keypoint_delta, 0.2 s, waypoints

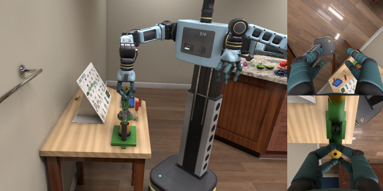R -60 424 991, 0 100 1, 100 0 7, 0, tips 21 -3 129, 19 6 130, -19 9 132, -19 2 126. L 383 290 932, 1 100 1, -80 1 -60, 54, tips 18 35 131, 19 -35 131, -19 -36 131, -19 35 131. Base. Camera 1455, 2 39 92, 100 -6 0

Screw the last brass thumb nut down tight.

R500500501500501501500501501t498497499i500497496m500493494r500495501 L500500500i500500500m500501500r500500500 B500500500
